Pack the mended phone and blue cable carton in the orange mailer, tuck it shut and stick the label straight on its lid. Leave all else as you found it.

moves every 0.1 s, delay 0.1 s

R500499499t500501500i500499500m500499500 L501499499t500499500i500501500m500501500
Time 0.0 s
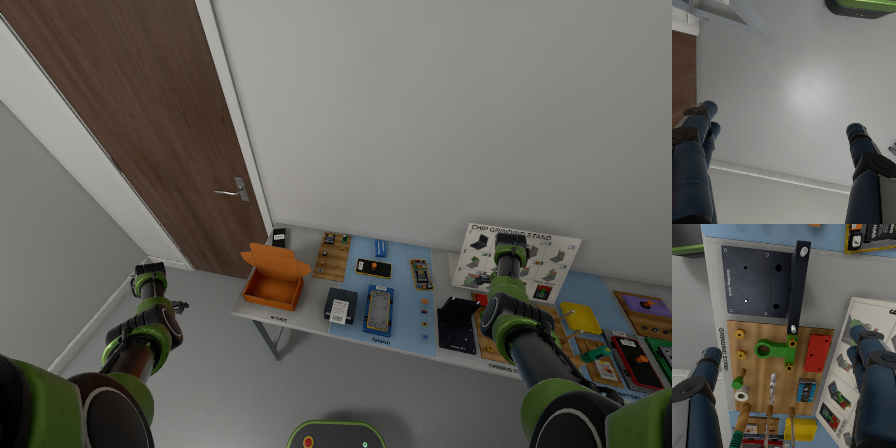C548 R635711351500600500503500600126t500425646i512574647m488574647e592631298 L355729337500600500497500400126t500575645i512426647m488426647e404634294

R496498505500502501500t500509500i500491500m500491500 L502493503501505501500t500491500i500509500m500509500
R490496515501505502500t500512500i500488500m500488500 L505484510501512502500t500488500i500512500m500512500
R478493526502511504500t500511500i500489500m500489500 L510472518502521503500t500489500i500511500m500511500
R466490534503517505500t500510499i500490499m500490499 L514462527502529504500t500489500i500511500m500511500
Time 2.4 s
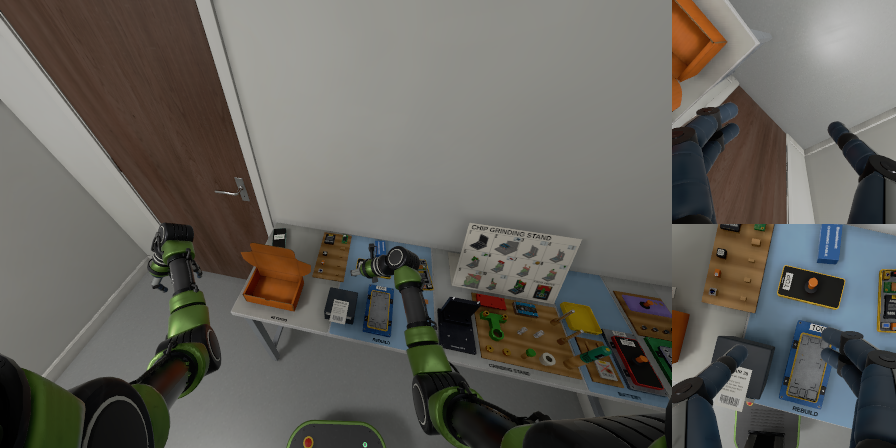C548 R529707377497591542600499509076t500453646i512546647m488546647e555656269 L367695362492599511419500442092t500555646i512446647m488446647e424646289

hold
hold
L501499499
hold
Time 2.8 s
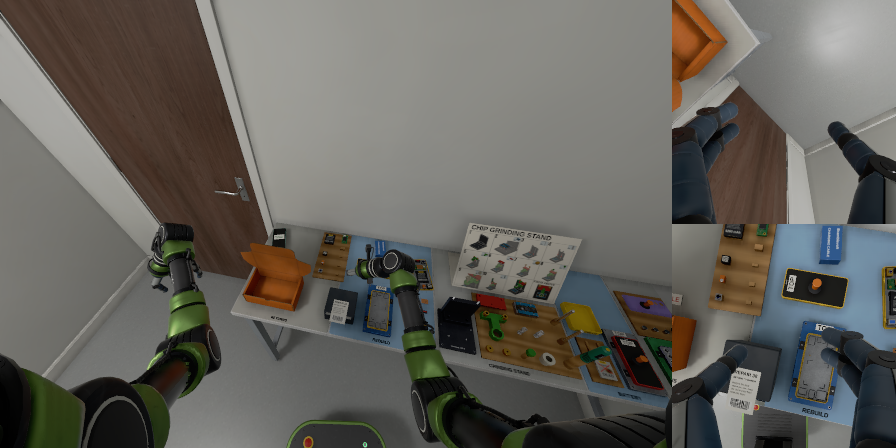C548 R527707376497590544600500507076t500453646i512546647m488546647e554657266 L367695362492599511419500442092t500555646i512446647m488446647e423646288

hold
hold
R502499498 L501498498
hold
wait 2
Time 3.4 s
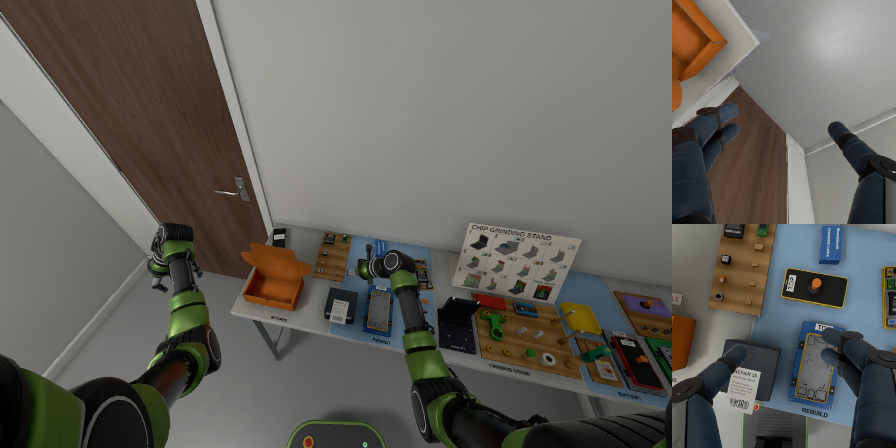C548 R527707376497590544600500507076t500453646i512546647m488546647e554657266 L367695362492599511419500442092t500555646i512446647m488446647e423646288

hold
B502500499
B509500496
B518501493
B528501490
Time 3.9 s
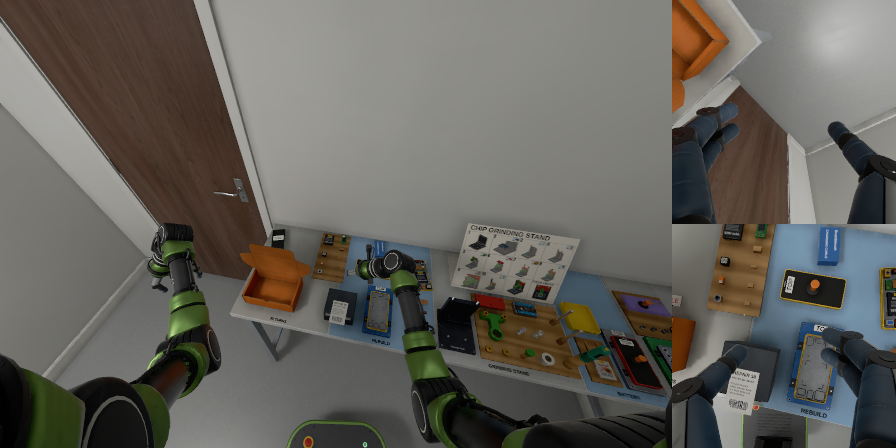C547 R528706377497590544600500507076t500453646i512546647m488546647e554657269 L367695363492599511419500442092t500555646i512446647m488446647e424646291

B535501486
B542501483
B547502482
B551502481
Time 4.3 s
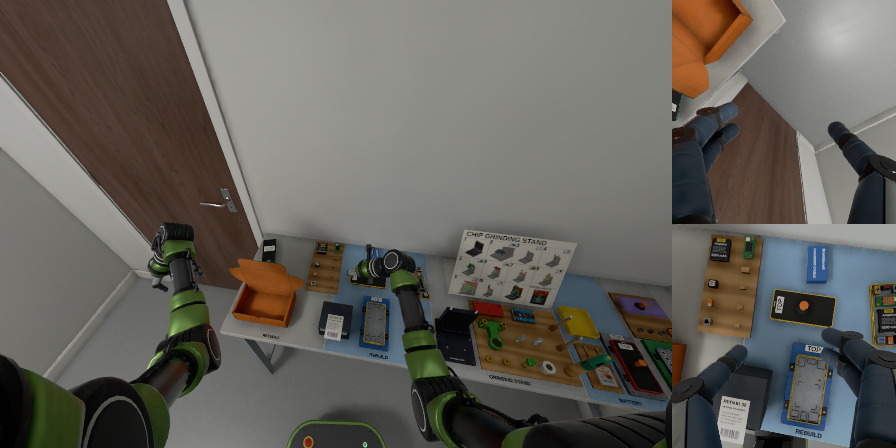C547 R528707377497590544600500507076t500453646i512546647m488546647e554657265 L367695363492599511419500442092t500555646i512446647m488446647e423646286

B552501480
B551501479
B550501480
B547501481
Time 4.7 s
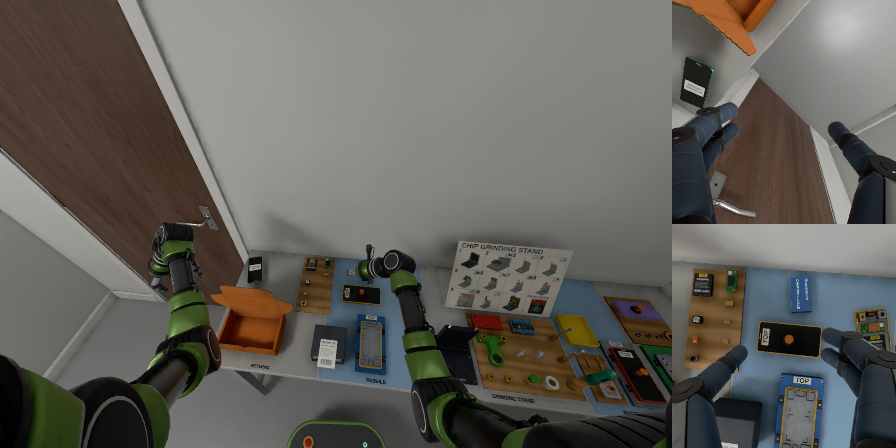C548 R528707376497590544600500507076t500453646i512546647m488546647e554657264 L367695362492599511419500442092t500555646i512446647m488446647e423646285

B542501484
B535501486
B528501489
B520501492
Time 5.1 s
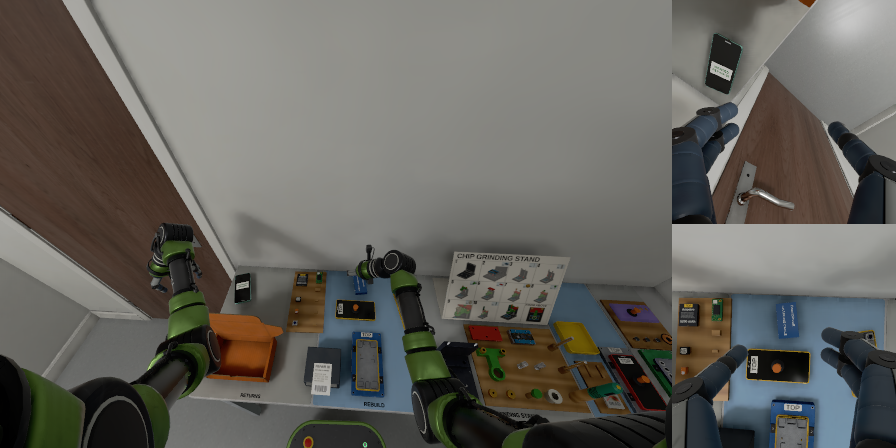C548 R527707375497590544600500507076t500453646i512546647m488546647e553657263 L367695361492599511419499442092t500555646i512446647m488446647e423646285

B511501496
hold
hold
hold
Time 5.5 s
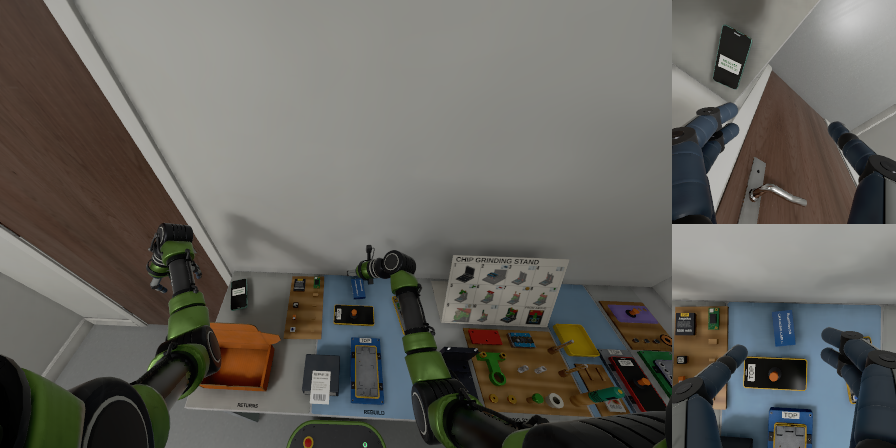C548 R527707375497590544600500507076t500453646i512546647m488546647e554657265 L367695361492599511419499442092t500555646i512446647m488446647e424646287

hold
hold
hold
hold
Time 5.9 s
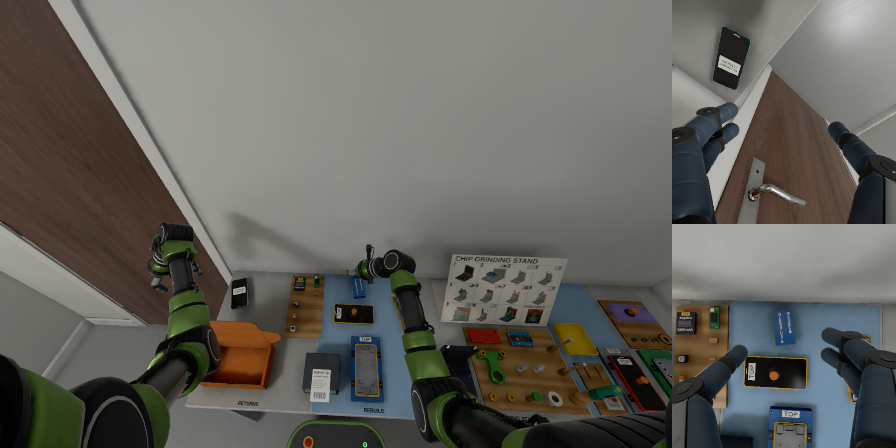C548 R527707377497590544600500507076t500453646i512546647m488546647e554657267 L367695362492599511419500442092t500555646i512446647m488446647e423646289

hold
hold
R501499498 L501499498
R501503499e500504503 L501503499e499503502
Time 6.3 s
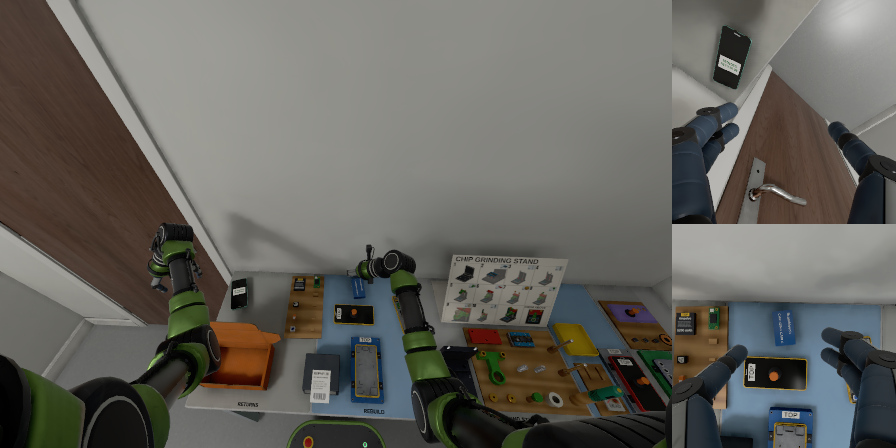C548 R527707376497590544600500507076t500453646i512546647m488546647e554657266 L367695362492599511419500442092t500555646i512446647m488446647e424646288

R501511500e500511503 L501511500e499510502
R501521500e500519502 L501520500e500519502
R501528500e500524502 L501527499e500524501
R501530499e500526501 L501530499e500526501
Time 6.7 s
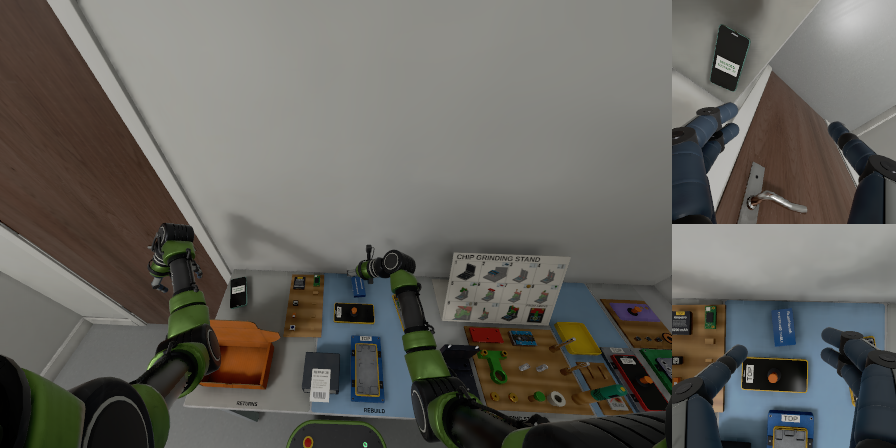C548 R528707376497590544600500507076t500453646i512546647m488546647e554656266 L367696362492599511419500442092t500555646i512446647m488446647e423645289

R501528498e500526501 L501528498e500526501
R501526498e500526501 L501526498e500525501
R500525499e500525502 L501524499e500525501
R500525499e500525502 L501524499e500525502
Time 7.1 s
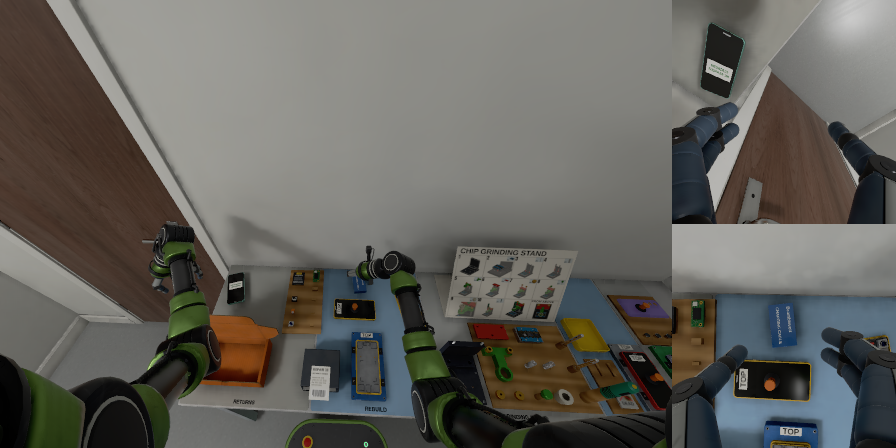C548 R528708376497590544600500507076t500453646i512546647m488546647e554657266 L367697362492599511419500442092t500555646i512446647m488446647e424646288

R500522499e500525502 L501522499e499524502
R501516499e500523502 L501516499e499523502
R501508499
hold
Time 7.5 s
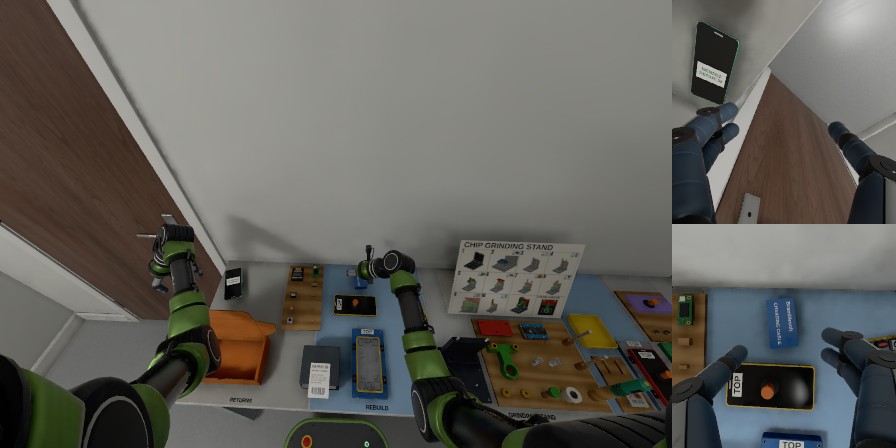C548 R527707376497590544600500507076t500453646i512546647m488546647e554656266 L367696362492599511419500442092t500555646i512446647m488446647e424645288

hold
hold
hold
hold
R500507504497500500500 L508504504499503500500
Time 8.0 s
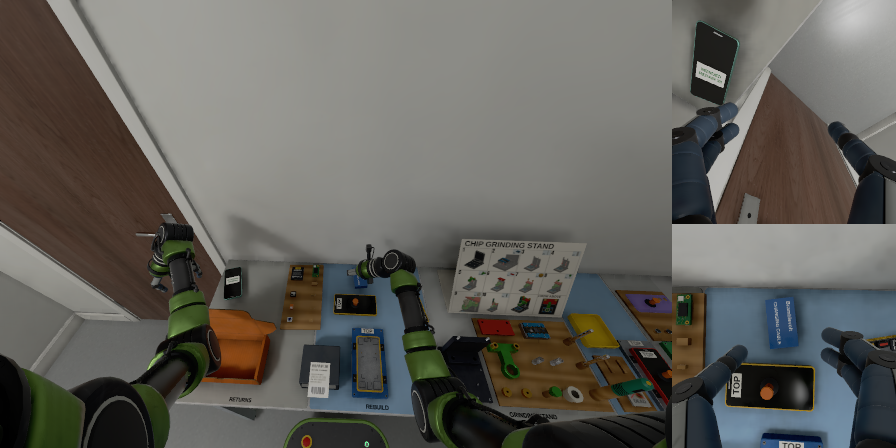C548 R527707376497590544600500507076t500453646i512546647m488546647e554657266 L367695362492599511419500442092t500555646i512446647m488446647e423646289

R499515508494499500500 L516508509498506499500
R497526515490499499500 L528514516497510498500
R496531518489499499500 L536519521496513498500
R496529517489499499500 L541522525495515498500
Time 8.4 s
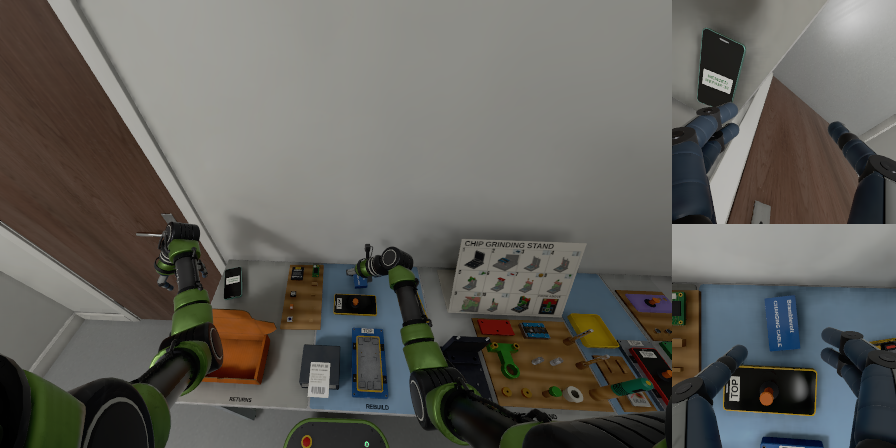C548 R527712379497592538600500508076t500453646i512546647m488546647e553655273 L371698365493599509415499447092t500555646i512446647m488446647e425646290

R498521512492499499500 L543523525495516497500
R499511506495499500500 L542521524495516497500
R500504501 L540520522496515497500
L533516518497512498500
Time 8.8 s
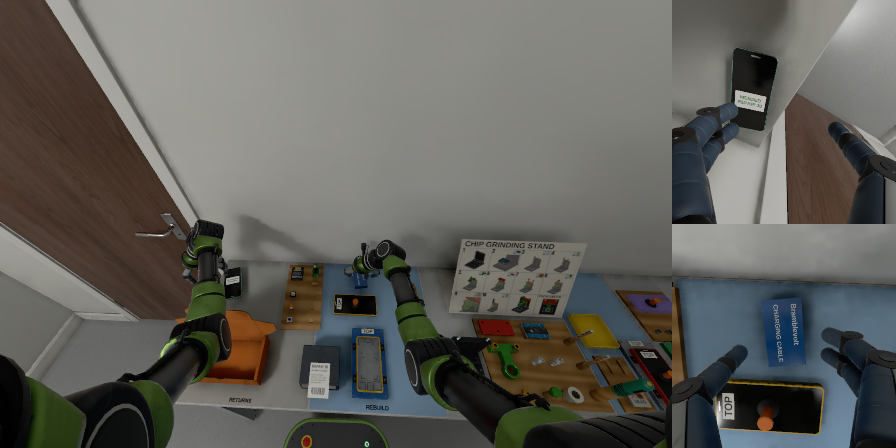C548 R526720383498596528600500509076t500453646i512546647m488546647e552649284 L386706373498600504407499464092t500555646i512446647m488446647e429643295

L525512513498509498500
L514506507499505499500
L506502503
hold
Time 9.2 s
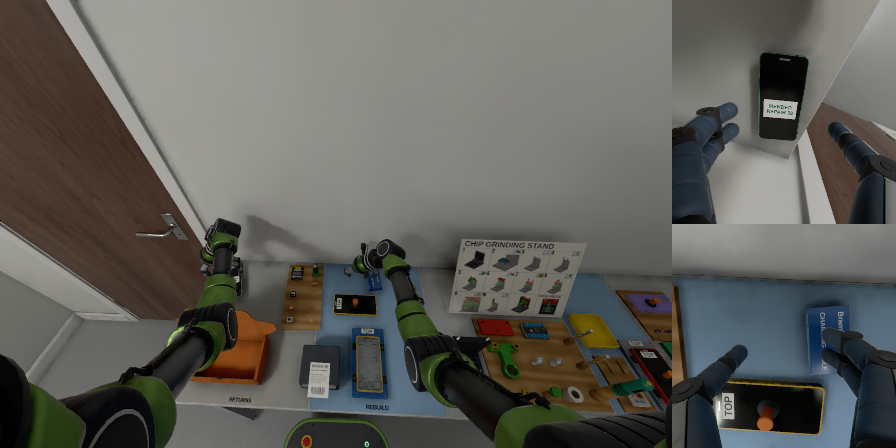C548 R525721384497596527600500509076t500453646i512546647m488546647e552649285 L395711379500600500403500475092t500555646i512446647m488446647e432640300

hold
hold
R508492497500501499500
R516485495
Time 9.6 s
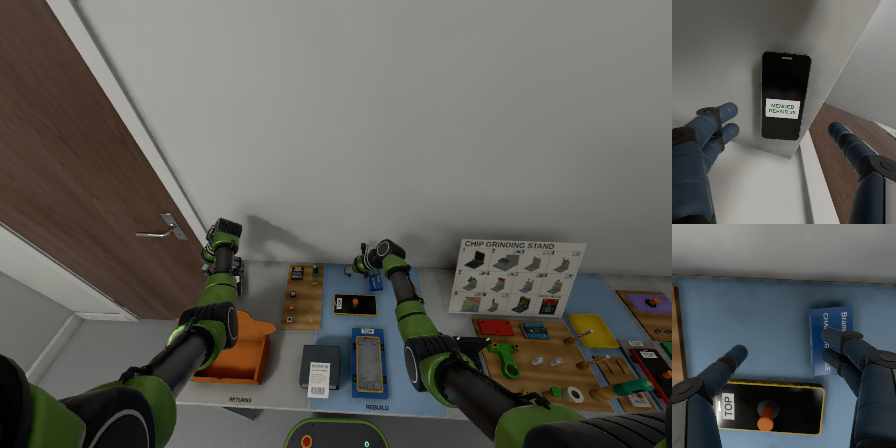C548 R526720383498596527600500509076t500453646i512546647m488546647e552649285 L396711380500600500403500476092t500555646i512446647m488446647e432640300

R531486493501502499500
R540494493501503500500
R538506494500503500500
R529512497
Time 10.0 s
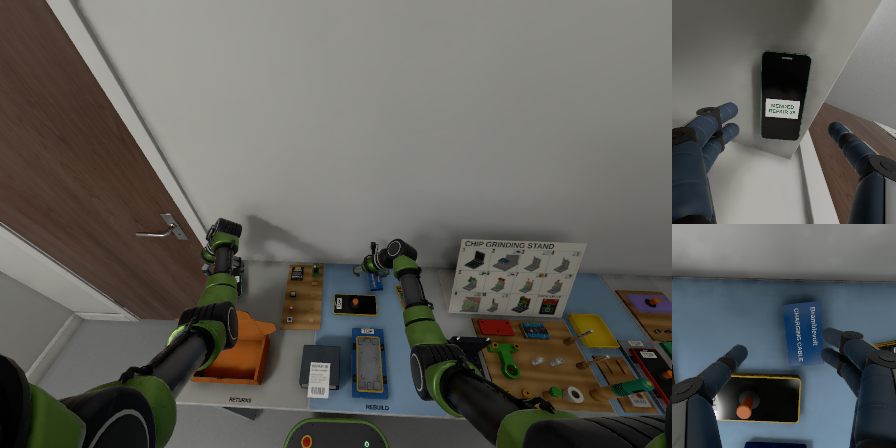C548 R538717382499596528600499506076t500453646i512546647m488546647e556651281 L395711380500600500403500476092t500555646i512446647m488446647e432640300

R516511498
hold
hold
hold
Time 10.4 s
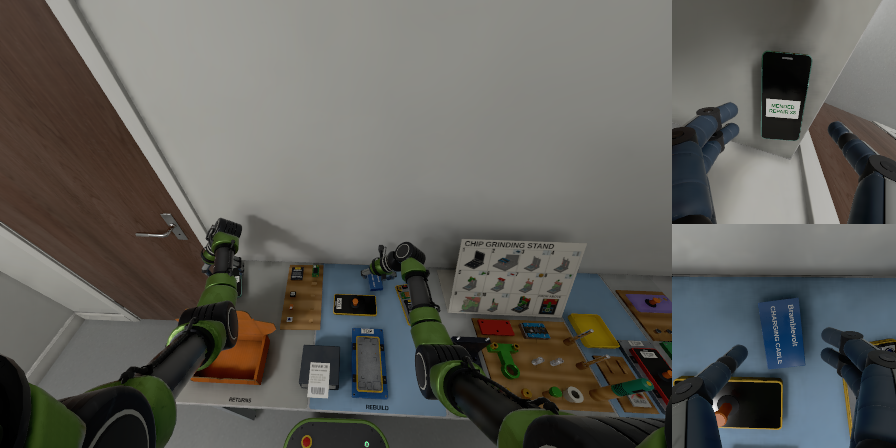C548 R542720381499596528600499505076t500453646i512546647m488546647e557651281 L395711379500600500403500476092t500555646i512446647m488446647e432640300

hold
hold
R500507501
R499515503
R499519505500499501500
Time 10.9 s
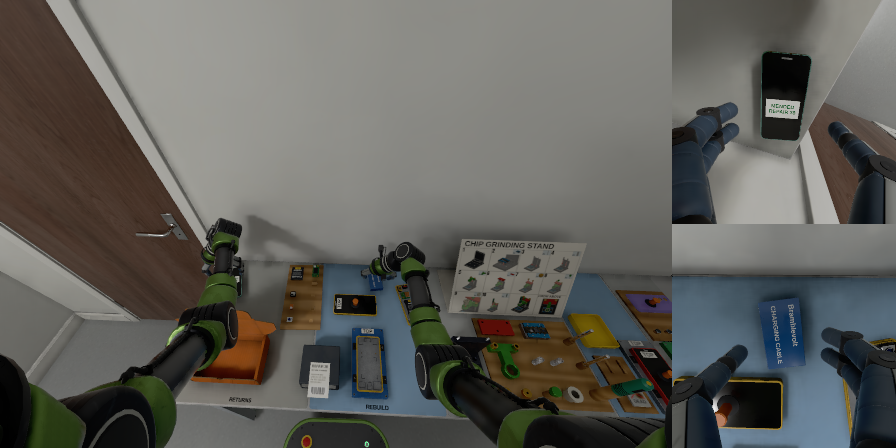C548 R542721381499596528600499505076t500453646i512546647m488546647e557651282 L395711380500600500403500476092t500555646i512446647m488446647e432640300

R500518505
R500517504
R500514503
R500509501
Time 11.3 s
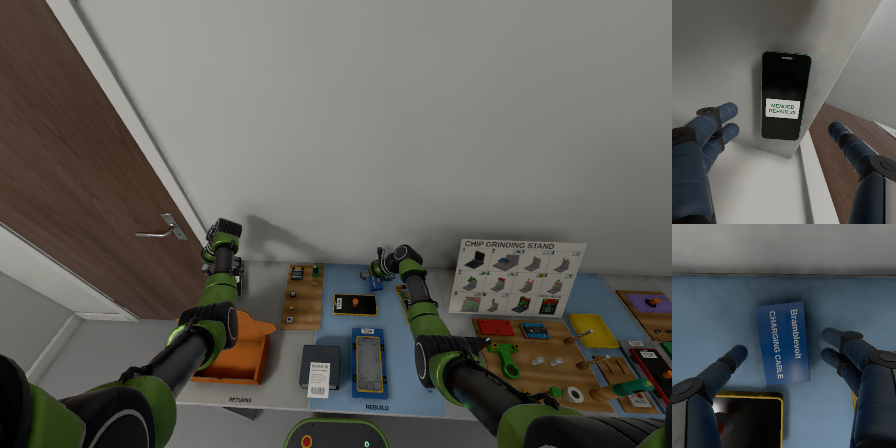C548 R541728383498596528600500506076t500453646i512546647m488546647e557648286 L395711380500600500403500476092t500555646i512446647m488446647e432640300

hold
hold
hold
Rt500504500i500496500m500496500
hold
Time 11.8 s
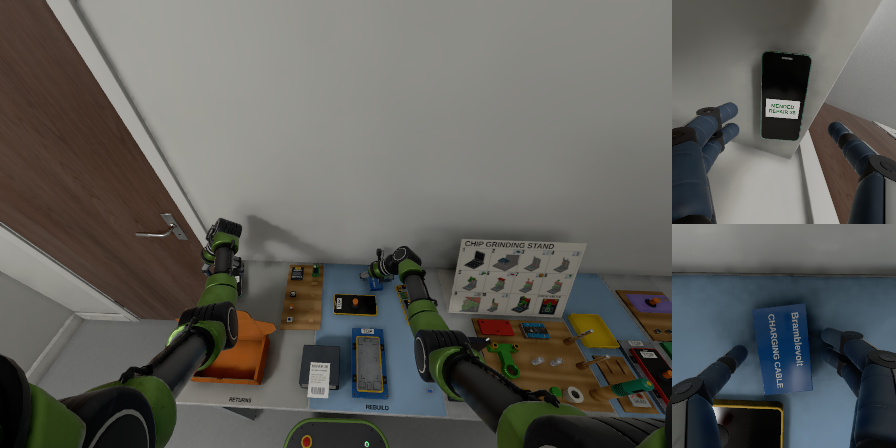C548 R541730384498596528600500506075t500453646i512546647m488546647e557647288 L395711379500600500403500476092t500555646i512446647m488446647e432640300

Rt500505500i500495500m500495500
Rt500505500i500495500m500495500
Rt500505500i500495500m500495500
Rt500505500i500495500m500495500
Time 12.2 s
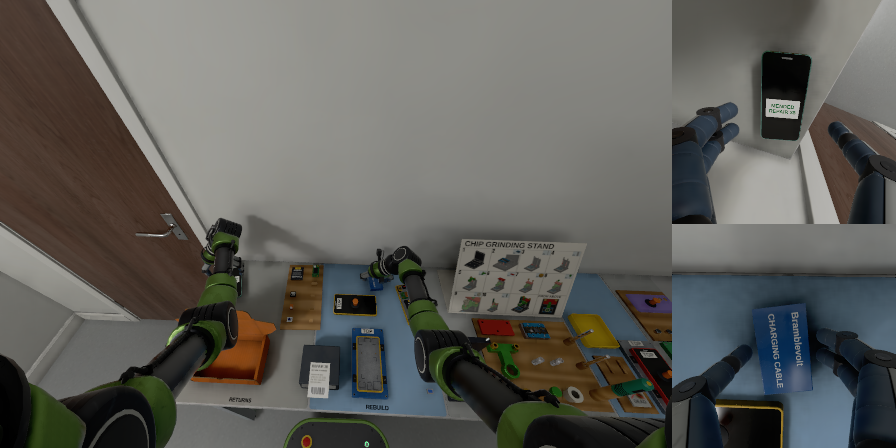C548 R541730384498596528600500506064t500459646i512540647m488540647e557647288 L395711379500600500403500476092t500555646i512446647m488446647e432640300

Rt500505500i500495500m500495500
Rt500505500i500495500m500495500
Rt500505500i500495500m500495500
Rt500505500i500495500m500495500
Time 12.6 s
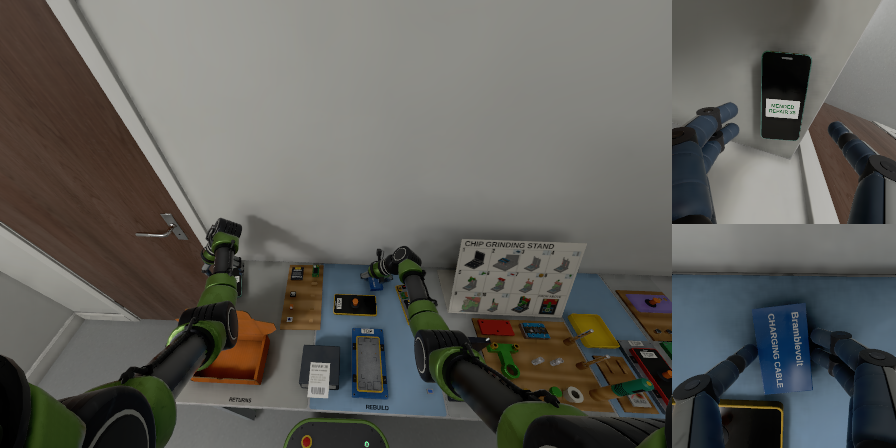C548 R541730384498596528600500506052t500465646i512534647m488534647e557647288 L395711379500600500403500476092t500555646i512446647m488446647e432640300

Rt500506500i500495500m500494500
Rt500501500i500499500m500499500
Rt500504499i500497499m500497499
Rt500508498i500495499m500495499
hold
Ri500494499m500494499
hold
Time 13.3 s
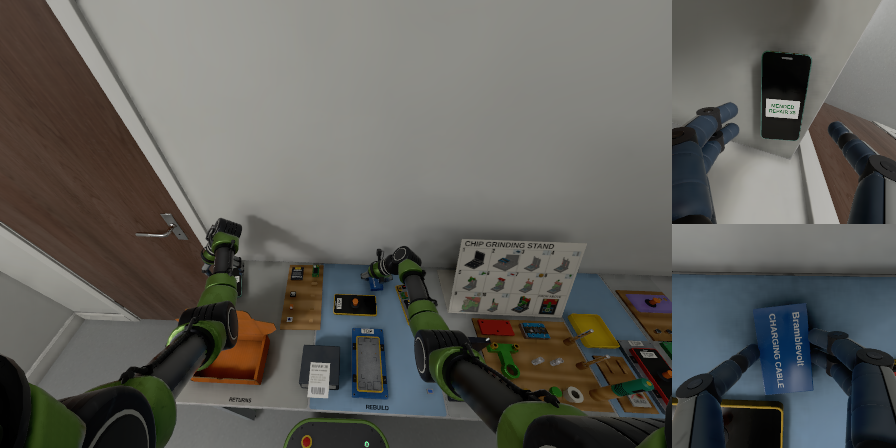C548 R541730384498596528600500506048t500468646i512532647m488533647e557647288 L395711379500600500403500476092t500555646i512446647m488446647e432640300

hold
R500490499500499500500 L501507498501500500500
R500480498 L501514498502500501500
R500472497501498500500 L501519497502500501500
R499469496 L501517498503501501500
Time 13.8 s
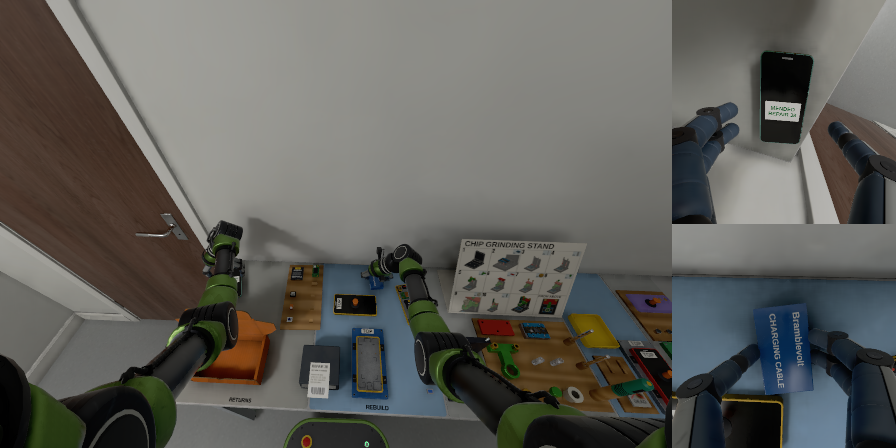C548 R541725384498596528600500507047t500468645i512532647m488533647e557648286 L396715379499600502403500475092t500555646i512446647m488446647e432640300

R497466490502501499500 L501512498
R493464484503505498500
R489460473506510498500
R485456466508514498500
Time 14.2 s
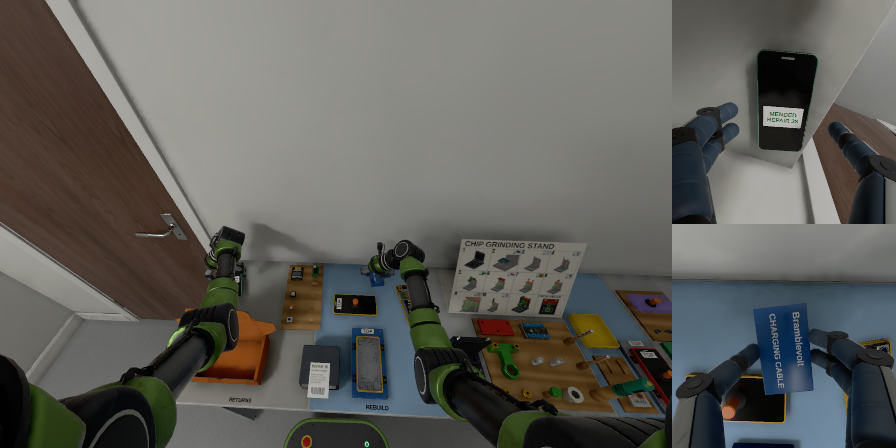C548 R540715380500595530600498504047t500468645i512532647m488533647e556652279 L396719379499600503403500476092t500555646i512446647m488446647e432641299

R483454460509516497500
R483454461509516497500
R486462467507514498500
R490471476505510499500
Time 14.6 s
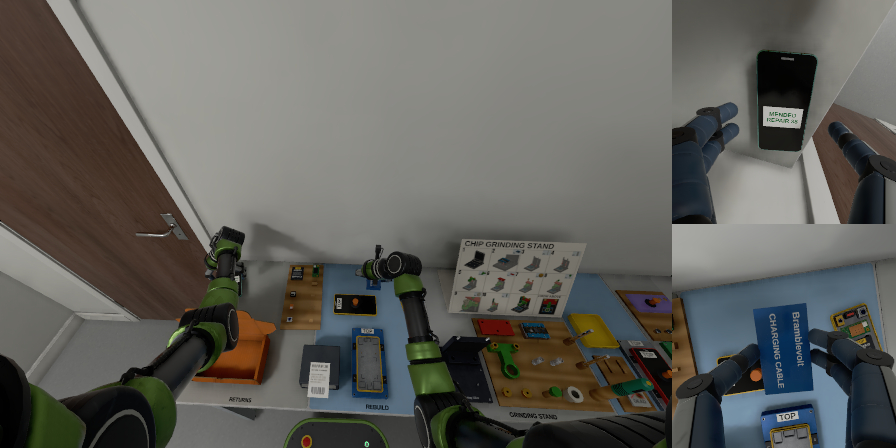C548 R534699368510591539599495486047t500468645i512532647m488533647e554658260 L396719379499600504403500476092t500555646i512446647m488446647e432641300

R495484486503506499500
hold
R500498498
hold
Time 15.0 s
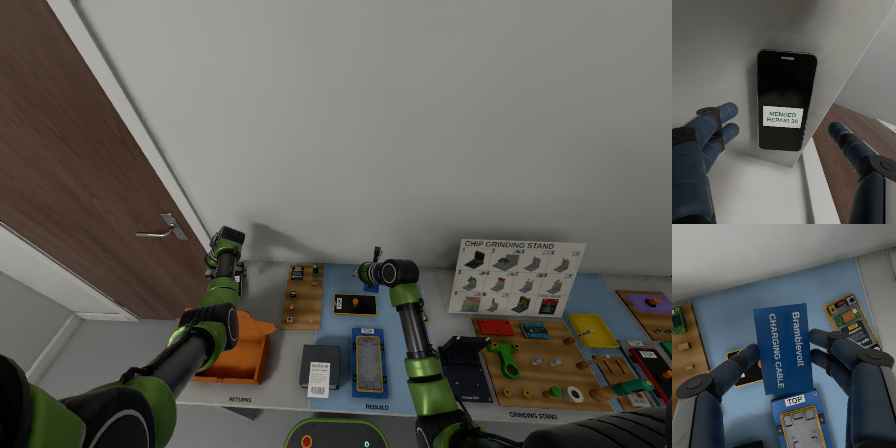C548 R532693363514590542597495478047t500468645i512532647m488533647e554660252 L396719380499600503403500476092t500555646i512446647m488446647e432641300

hold
L500507498
L500515499
L500520499
L500519500
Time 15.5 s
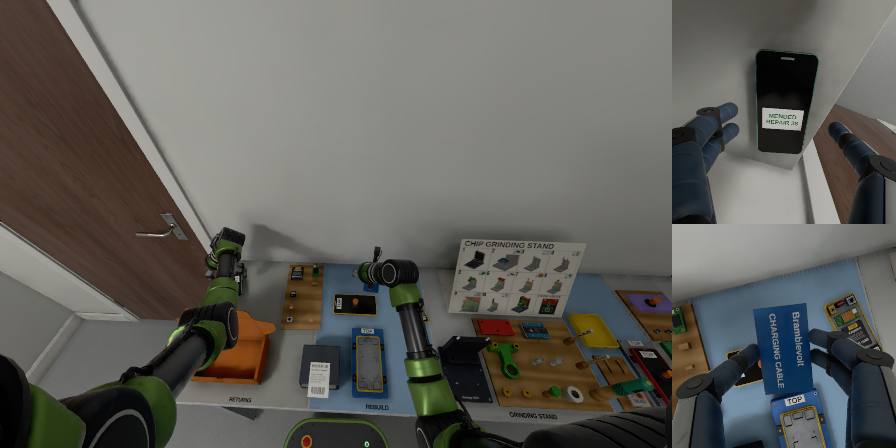C548 R532693363514590542597495478047t500468645i512532647m488533647e554660252 L396721379499600503403500476092t500555646i512446647m488446647e432640301

L501517500
L501515500
L501509499
hold
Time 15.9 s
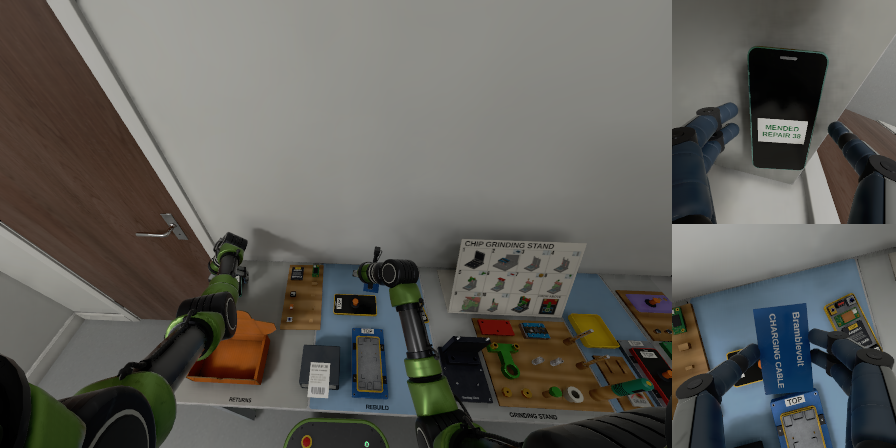C548 R532693363514590541597495478047t500468645i512532647m488533647e554660252 L396728380499600503403500476092t500555646i512446647m488446647e431636305

hold
hold
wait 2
Lt500495500i500504500m500504500
hold
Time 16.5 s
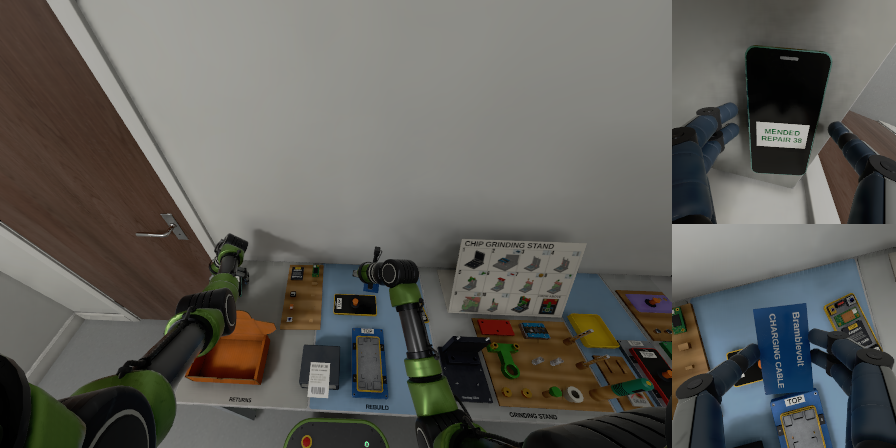C548 R532693363514590541597495478047t500468645i512532647m488533647e554660252 L396729380499600503403500476092t500555646i512446647m488446647e431635306

Lt500495500i500504500m500504500
Lt500495500i500504500m500504500
Lt500495500i500504500m500504500
Lt500495500i500504500m500504500
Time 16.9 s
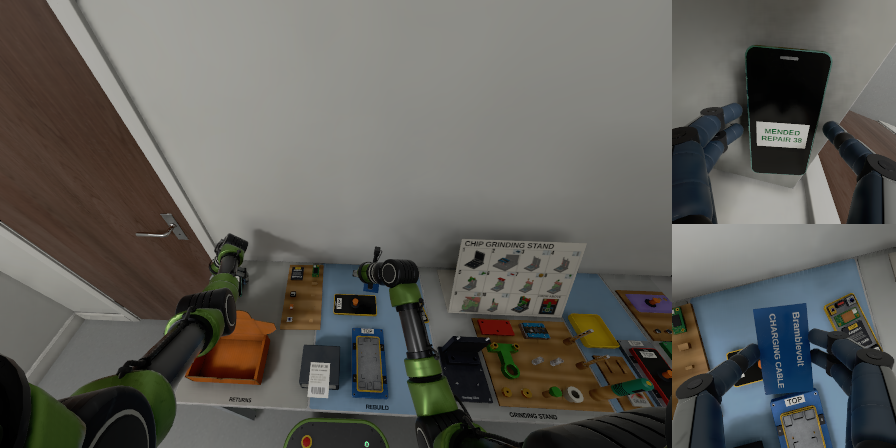C548 R532693363514590541597495478047t500468645i512532647m488533647e554660252 L396729380499600503403500476081t500548646i512451647m488451647e431635306

Lt500495500i500505500m500505500
Lt500495500
Lt500495500i500505500m500505500
Lt500495500i500505500m500505500
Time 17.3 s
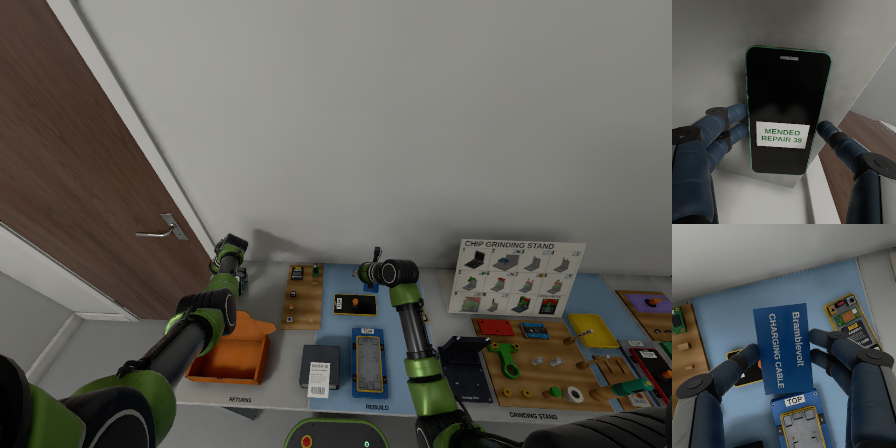C548 R532693363514590541597495478047t500468645i512532647m488533647e554660252 L396729380499600503403500476069t500542646i512456647m488456647e431635306

Lt500495500i500505500m500505500
Lt500501500i500500499m500505500
Lt500494499i500504499
Lt500487498i500509499m500508499
Lt500481496i500513499m500512498
Lt500483497m500513498
Lt500482497i500515499m500514498
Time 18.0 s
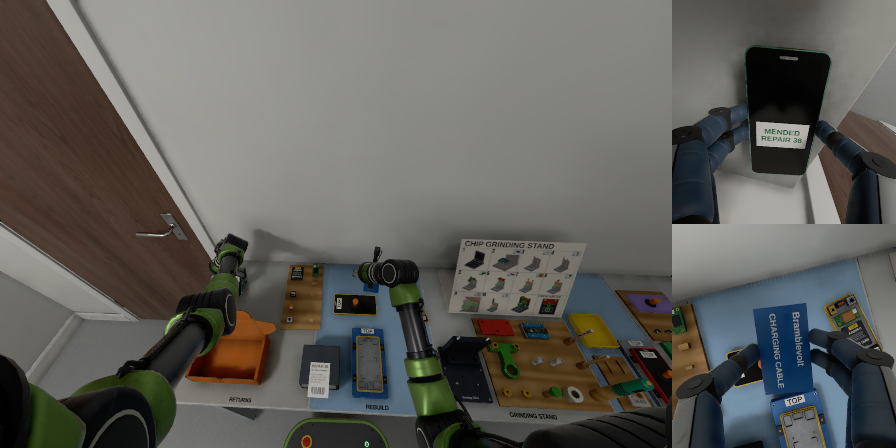C548 R532693363514590541597495478047t500468645i512532647m488533647e554660252 L396729380499600503403500476063t500539645i512459646m488459647e431635306

Lt500483497m500515498
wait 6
L502487500
L506477501500502501500
L517465500500507501500
